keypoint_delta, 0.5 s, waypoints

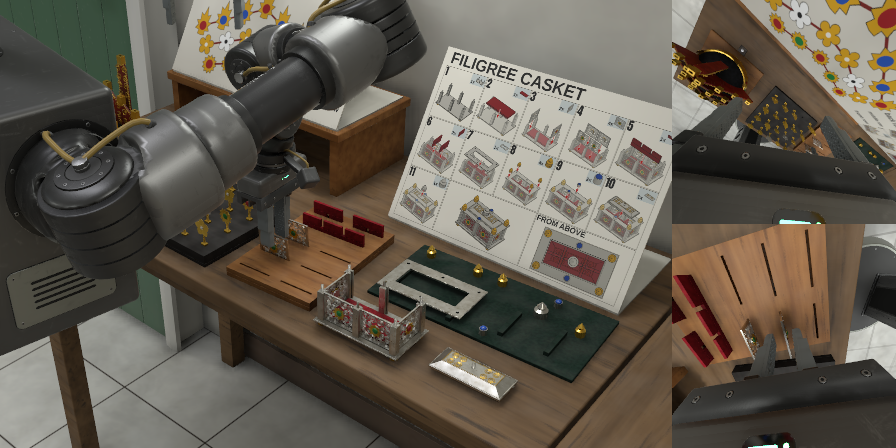R -90 733 1164, 0 100 0, -58 0 -81, 24. L -222 501 1483, 0 100 0, 98 0 -20, 110. Base. Camera 788, 0 52 85, 100 -1 0

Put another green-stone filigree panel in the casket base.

R500497500485500480513500519 L500500500 B500500500
